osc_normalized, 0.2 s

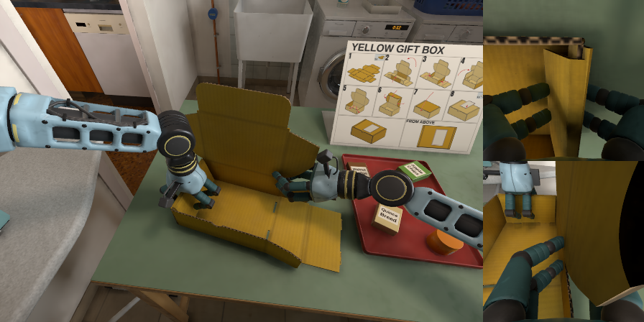R 466 -77 74, 36 86 -36, 93 -36 7, 0, tips 19 -4 129, 19 8 130, -19 6 131, -19 -6 130. L 433 137 11, -1 0 -100, 28 96 0, 27, tips 19 22 109, 19 -21 108, -19 -21 108, -19 21 109. Base. Head 2 47. Camera 129 2 493, 68 3 -73, 4 -100 0

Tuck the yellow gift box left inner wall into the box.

[0.000, -0.002, 0.000, 0.000, 0.000, 0.000, 1.00, 0.000, 0.000, 0.000, 0.000, 0.000, 0.000, 0.000, 0.000, 0.000, 0.000, 0.000, 0.000, 0.001, 0.011, -0.020, 0.000, 0.000, 0.000, 0.65, 0.000, 0.000, 0.000, 0.000, 0.000, 0.000, 0.000, 0.000, 0.000, 0.000, -0.010, -0.005, 0.000, 0.000, 0.000, 0.000, 0.000]
